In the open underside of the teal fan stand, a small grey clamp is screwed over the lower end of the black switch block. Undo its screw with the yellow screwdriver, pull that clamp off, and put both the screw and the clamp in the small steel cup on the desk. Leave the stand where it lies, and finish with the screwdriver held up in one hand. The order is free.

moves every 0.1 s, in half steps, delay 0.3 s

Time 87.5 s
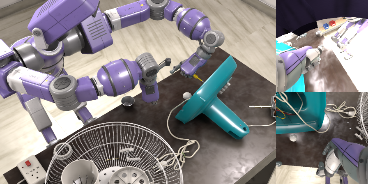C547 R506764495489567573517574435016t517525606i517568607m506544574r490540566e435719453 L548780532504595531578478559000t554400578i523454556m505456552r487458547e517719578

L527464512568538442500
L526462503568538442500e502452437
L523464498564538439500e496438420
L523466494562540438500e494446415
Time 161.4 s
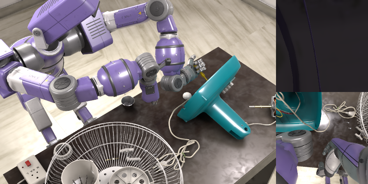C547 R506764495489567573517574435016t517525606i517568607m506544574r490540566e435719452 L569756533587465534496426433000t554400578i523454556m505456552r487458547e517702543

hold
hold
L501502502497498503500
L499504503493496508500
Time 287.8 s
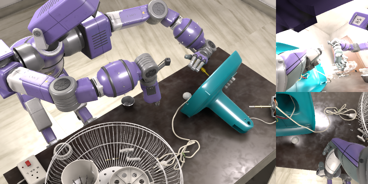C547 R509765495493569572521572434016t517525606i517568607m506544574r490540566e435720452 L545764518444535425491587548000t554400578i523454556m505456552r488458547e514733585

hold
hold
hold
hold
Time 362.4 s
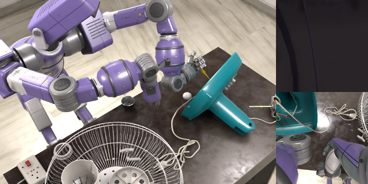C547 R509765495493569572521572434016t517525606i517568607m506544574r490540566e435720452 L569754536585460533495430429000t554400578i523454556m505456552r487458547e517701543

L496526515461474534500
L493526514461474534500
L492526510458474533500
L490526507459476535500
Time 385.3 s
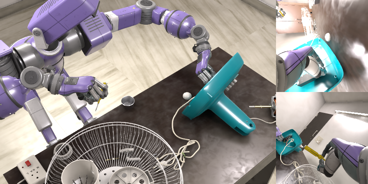C547 R467714438560578486579438496002t519534606i519557608m506545563r490543555e354714416 L575773513565555447563501578000t515463624i516441625m506456574r490459566e503742600

Lt500494498i501506498m500500497r500500498
Lr500500497
Li501506498m500500497
Li500503499m500500497r500500497
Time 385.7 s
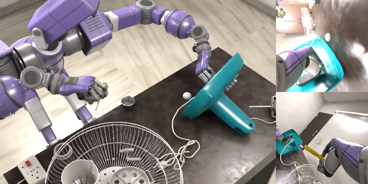C547 R467714438560578486579438496002t519534606i519557608m506545563r490543555e354714416 L575773513565555447563501578000t515460623i516445625m506456573r490459565e503742600

Lt500500501i500501500m500500497r500500497
Lt500502501i500498501m500500503r500500503
Lt500499501i500501501
Lt500497501
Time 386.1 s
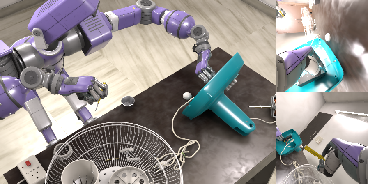C547 R467714438560578486579438496002t519534606i519557608m506545563r490543555e354714416 L575773513565555447563501578000t515459623i517447624m506456570r490459562e503743601

Li500503501
Lt500500499i500502500
Lt500502499i500501500
L500500500t500507500i499495500
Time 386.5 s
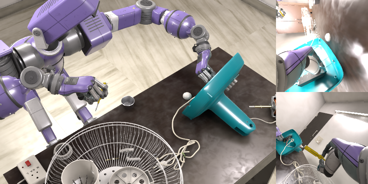C547 R467714438560578486579438496002t519534606i519557608m506545563r490543555e354714416 L575773513565555447563501578000t515459625i516446626m506456574r490459566e503743601

L501500502498500496500t500510500i499490500
L501502502494502492500t500509500i499490499
L502504499493502490500e494508505
L504506498493502490500
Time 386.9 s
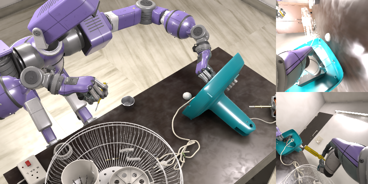C547 R467714438560578486579438496002t519534606i519557608m506545563r490543555e354714416 L575773513565553446563501578003t515466625i516441626m506456574r490459566e503743601

L505506496
L506504495
Rt500507497 L506504495
L506504495
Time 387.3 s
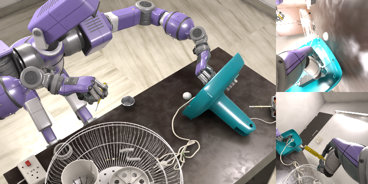C547 R467714438560578486579438496002t519534606i519557608m506545563r490543555e354715416 L576774513567547443564500577008t515470624i515437625m506456574r490459566e502745601

L506502495
L505502496
hold
hold
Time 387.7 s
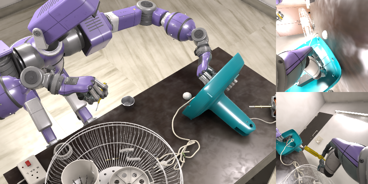C547 R467714438560578486579438496002t518534606i519557608m506545563r490543555e354714416 L577774511567547443564500577009t515470624i515437625m506456574r490459566e504743600

hold
hold
hold
L499500498
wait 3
L498498501t500495500i500502501
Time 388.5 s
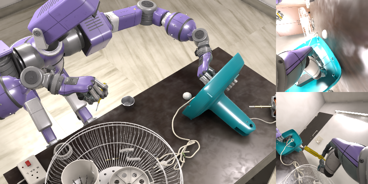C547 R467714438560578486579438496002t518534606i519557608m506545563r490543555e354714416 L577774511567547443564500577009t515470624i515437625m506456574r490459566e504743599

Lt500494500i500503501
L498500501i500504500
L498500501t500495500i501506500
Lt500500499i501506500
Lt500501500
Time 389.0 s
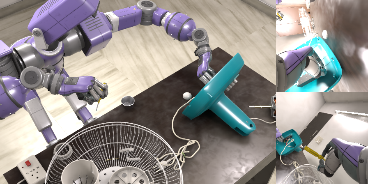C547 R467714438560578486579438496002t518534606i519557608m506545563r490543555e354714416 L577774511567547443564500577002t515465625i516440626m506456574r490459566e504743600

Lt500496499i500503499
Lt501490498i501506497m500500498r500500498
Lt501486496i501509496m500500497r500500497
Lt501488496
Li502510497m500500497r500500497
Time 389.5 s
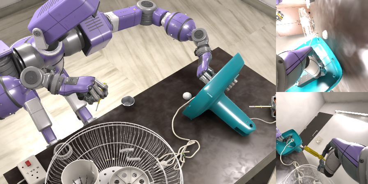C547 R467714438560578486579438496002t518534606i519557608m506545563r490543555e354714416 L577774511567547443564500577001t515466625i516443626m506456574r490459566e504743600

Lt501490497m500500497r500500497
Lm500500497
Li501511496m500500497r500500497
hold
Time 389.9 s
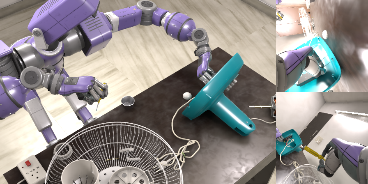C547 R467714438560578486579438496002t518534606i519557608m506545563r490543555e354714416 L577774511567547443564500577000t515463624i516442626m507456570r490459562e504743600

L498498501m500500497r500499497
L497498503
L497498503t501493498i501507498m500500497
L496498502t501495499i501504499r500499500
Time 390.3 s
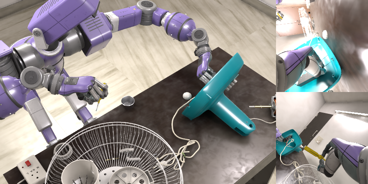C547 R467714438560578486579438496002t518534606i519557608m506545563r490543555e354714416 L577774511567547443564500577000t515463624i516443625m507456567r490459558e503743600

L496498502m500500501r500500501
Lt500495499r500500502
L498500501m500500503
L498500501
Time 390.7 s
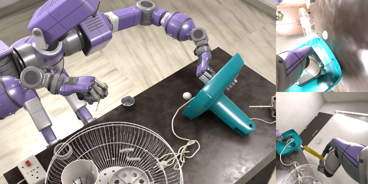C547 R467714438560578486579438496002t518534606i519557608m506545563r490543555e354714416 L576774512568547443564500577000t515464625i516442626m507456564r490458557e503744601

hold
hold
hold
hold
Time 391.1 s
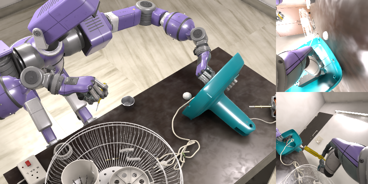C547 R467714438560578486579438496002t518534606i519557608m506545563r490543555e354714416 L576774512567547443564500577000t515464625i516442626m507456567r490458559e503744601

L498498501
L495498504
L494498505
L491496509
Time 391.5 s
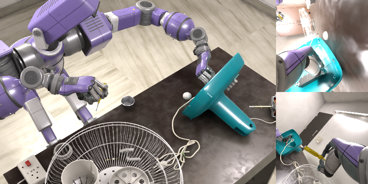C547 R467714438560578486579438496002t518534606i519557608m506545563r490543555e354714416 L576773512567547443564500577000t515464625i516442626m507456567r490458559e502744601

L489494510
L485492511
L484492514
L484492514
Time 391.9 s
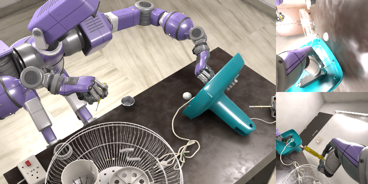C547 R467714438560578486579438496002t518534606i519557608m506545563r490543555e354714416 L574773514567547443564501577000t515464625i516442626m507456567r490458559e500746603

L486492513t502495498r500500501
L489494510
L494498505
L496498502
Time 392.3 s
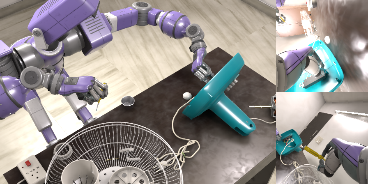C547 R467714438560578486579438496002t518534606i519557608m506545563r490543555e354715416 L571771517568547443564500577000t515464625i516442626m507456567r490458559e497748605

hold
L500500500
hold
L500500500
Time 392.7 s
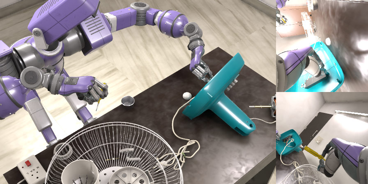C547 R467714438560578486579438496002t518534606i519557608m506545563r490543555e354715416 L570770517567547443564500577000t516464624i516442626m507456567r490458560e496749606

L495496504501502502500
L489492510503502503500
L480488514507506506500
L467484515510510508500
L452480511515514513500t500495499i501506498
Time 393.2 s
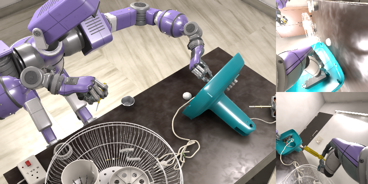C547 R467714438560578486579438496002t518534606i519557608m506545563r490543555e354714416 L569770518567548443565500576000t516464624i516442626m507456567r490458560e496749606

L436480505519516518500
L425482495522518519500t500493498i501507497m500500499r500500499
L414484487523520520500t501491498i501508498m500500498
L410488478523522522500t501490497i501508497m500500497r500499498
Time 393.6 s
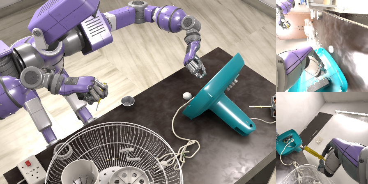C547 R467714438560578486579438496002t518534606i519557608m506545563r490543555e354715416 L556766521554562443573499569000t516464625i517443625m507456567r490458560e494747608

L408492472524522524500t501490497i501509497r500499498
L407494470526522523500t501490497i501511496m500500498r500499498
L404496469523522522500i501506498r500500498
L403500468523522522500t500494498m500499499
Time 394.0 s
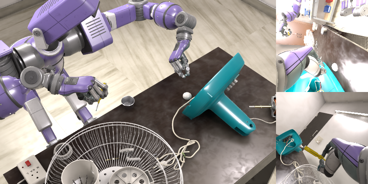C547 R467714438560578486579438496002t518534606i519557608m506545563r490543555e354714416 L539764517538577448581499558000t516460624i517446624m507456565r490457558e497743607

L409504470523520520500t499502501i499497502m499501510r500503509
L442504479515514513500t499499501i499500501
L481502493i500502501
L498500501t500499500
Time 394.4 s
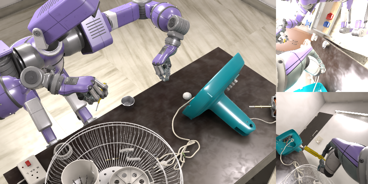C547 R467714438560578486579439496002t518534606i519557608m506545563r490543555e354714416 L516765510516590460590503544000t515460624i517446625m506456568r490459561e502737603

Lt501495498i501506498r500499500
L500500500500500500500t501491497i502510496m500500497r500499498
Lt501494498i501504498
Lt500509502i499486503m500500499
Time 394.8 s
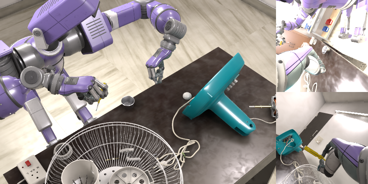C547 R467714438560578486579438496002t518534606i519557608m506545563r490543555e354714416 L515765510515591460590504543000t515459624i517448626m506457574r490460565e503736602

Lt500527504i498470504m500500501r500501500
Lt498541502i498458501m500500503r500501502
Lt500543498i499459496
Lt500531495
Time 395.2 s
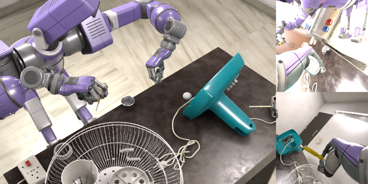C547 R467714438560578486579438496002t518534606i519557608m506545563r490543555e354715416 L515765510515591460590504543006t515467626i516436628m506457572r490459564e503736602

Li500486496
hold
hold
L504500500500498500500t500493501i500505501
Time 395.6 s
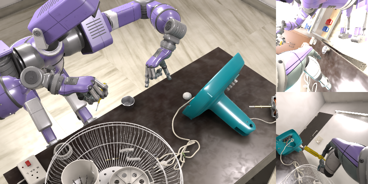C547 R467714438560578486579438496002t518534606i519557608m506545563r490543555e354715416 L515765510515591460590504543069t515511623i515397625m506457574r490460566e503736602

L509500500501494502500t500489501i500510501
L514502502503490503500t500487501i500511500
L520504504504486505500t500489498
L527504505505480506500t500489492i500507491
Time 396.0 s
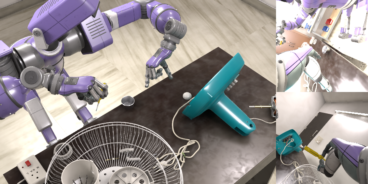C547 R467714438560578486579438496002t518534606i519557608m506545563r490543555e354715416 L516765510515591461589504546057t515503624i515405627m506457574r490460566e503736602

L533504505507476506500t501487484i500511484
L536502506507474506500t501490484i501511483
L538502507508472507500t501491489i501510489
L538504507508472507500t501489495i501510496
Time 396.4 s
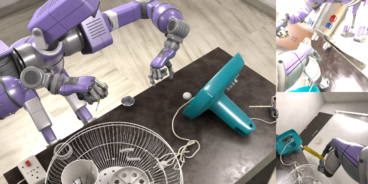C547 R467714438560578486579438496002t518534606i519557608m506545563r490543555e354715416 L521766511517593467582506557038t515490617i515417618m506457574r490460566e503736602

L540506506508472507500t501489499i501511500
L538504507507472506500t500496500i500501500
L538504507507472506500t500499499i500501499m500500499r500499499
L540504506508472507500t500502500i500503500m501500500r500499500
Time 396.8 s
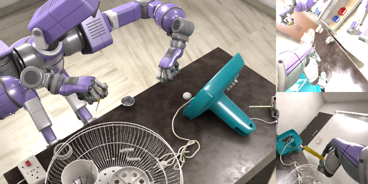C547 R467714438560578486579438496002t518534606i519557608m506545563r490543555e354715416 L531767513517596477566506575017t517476606i517431608m506457574r490460566e504735601

L541506507508472507500t500501500r500500501
L538506507508474507500t500497500m500500501
L535506504507476506500t500496500
L530508499506478504500t500498500
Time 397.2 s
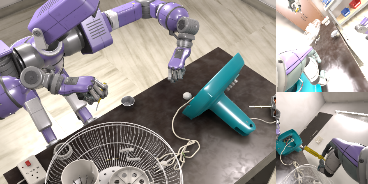C547 R467714438560578486579438496002t518534606i519557608m506545563r490543555e354715416 L538768515516598485551505586017t517477606i517433608m507457574r490459566e505734600

L527510496504480505500t500499500i500503499m500500499r500500499
L521512493504484505500i500501500m500499500
L515514489503488503500i500502499
L509516482503490501500t501498500i500499500m500500501
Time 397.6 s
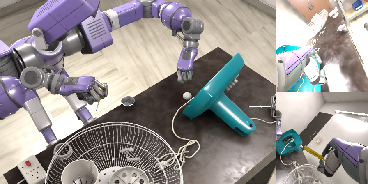C547 R467714438560578486579438496002t518534606i519557608m506545563r490543555e354715416 L546770515513599492535503594013t517474606i517435608m506457574r490460566e507732598

L507518481501492502500r500500501
L507520481501492502500
L505520482501494502500
L504518480503494501500
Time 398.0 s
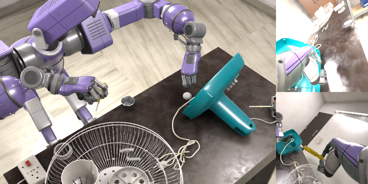C547 R467714438560578486579438496002t518534606i519557608m506545563r490543555e354714416 L547773512512599495529502596012t517472606i518435608m506456574r490460566e508731595

L506516480503494501500
L507516481500494500500
L508516483500494500500
L509514485
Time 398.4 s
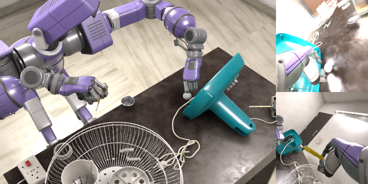C547 R467714438560578486579438496002t518534606i519557608m506545563r490543555e354714416 L549777507511599497524500597011t518472606i518434608m506457575r490460566e511729592

L510512484500498500500
L510510484
L511508486
Rt502507497i501492495 L512508488
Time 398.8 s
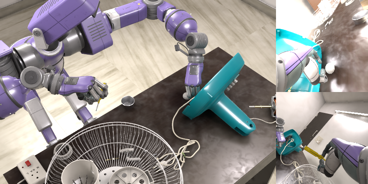C547 R467714438560578486579438496002t518534606i519557608m506545563r490543555e354714416 L550780504511599498521500598011t518472606i518434608m506457575r490460566e512727589

L512506488500500500500
L510506489
L507506490
L504504494
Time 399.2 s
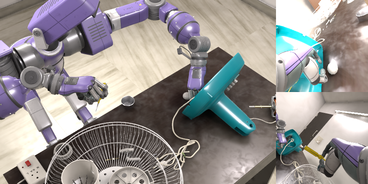C547 R467714438560578486579438496002t519534606i519557607m506545563r490543555e354714416 L553782502510599498521500598011t518472606i518434608m506457575r490460566e514726585

L503502497
hold
hold
hold
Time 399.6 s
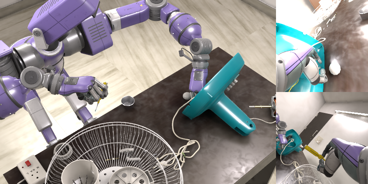C547 R467714438560578486579438496002t519534606i519557607m506545563r490543555e354715416 L554783500510599498521500598011t518472606i518434608m506457575r490460566e515725583

L504500498
L505500496
L508502494
L512504492
L515504489
